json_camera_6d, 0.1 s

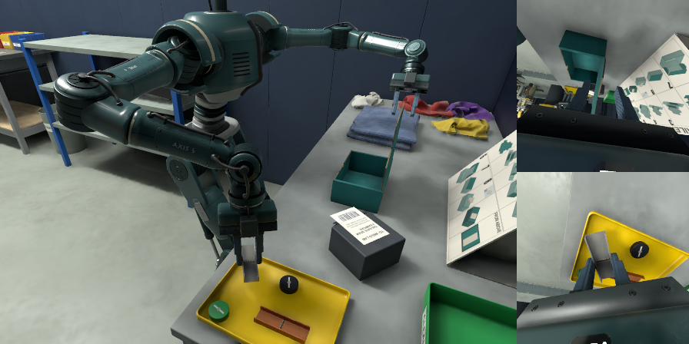R -19 177 633, 2 93 36, 99 -6 11, 30. L 465 -194 982, -26 96 -11, 89 20 -41, 44. Base. Camera 1341, 0 -86 -50
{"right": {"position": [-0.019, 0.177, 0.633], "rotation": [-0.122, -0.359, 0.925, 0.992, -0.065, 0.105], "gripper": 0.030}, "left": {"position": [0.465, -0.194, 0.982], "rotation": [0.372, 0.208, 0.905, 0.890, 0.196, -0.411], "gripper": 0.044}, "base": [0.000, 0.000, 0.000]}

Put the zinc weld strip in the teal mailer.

{"right": {"position": [0.010, 0.125, 0.638], "rotation": [-0.223, -0.349, 0.910, 0.974, -0.117, 0.194], "gripper": 0.015}, "left": {"position": [0.465, -0.194, 0.982], "rotation": [0.372, 0.209, 0.904, 0.890, 0.195, -0.411], "gripper": 0.044}, "base": [0.000, 0.000, 0.000]}
